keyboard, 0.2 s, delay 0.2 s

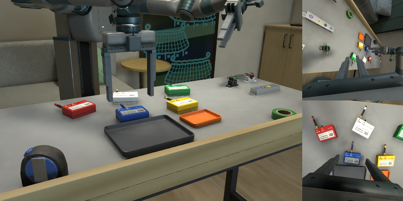R -55 226 689, 1 100 0, 92 -1 39, 106. L 267 121 1014, -43 65 -62, -36 -76 -54, 28. Camera 1095, 0 34 94, 100 0 0

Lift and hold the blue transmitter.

R> a1 f21
